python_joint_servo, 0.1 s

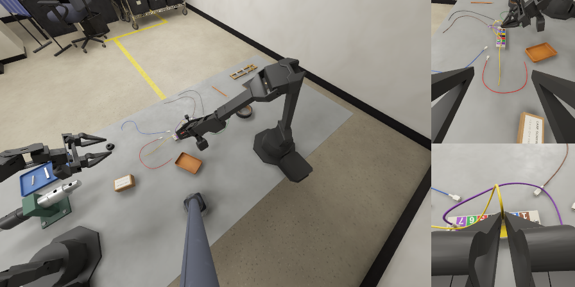R joints 65 17 116 -67 41 -71, 361 -125 52, 71 8 -70, 11 -99 0, 3. L joints 23 -12 130 68 51 80, 321 197 185, 10 -83 -54, -99 -13 1, 66. Camera -102 -33 652, 44 -25 -87, -49 -87 0
right.servo_j([1.127, 0.292, 2.024, -1.168, 0.721, -1.246])
right.gripper.move(0.003)
left.servo_j([0.408, -0.211, 2.261, 1.193, 0.895, 1.396])
left.gripper.move(0.066)

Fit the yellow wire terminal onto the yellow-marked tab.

right.servo_j([1.121, 0.298, 2.018, -1.172, 0.721, -1.245])
right.gripper.move(0.000)
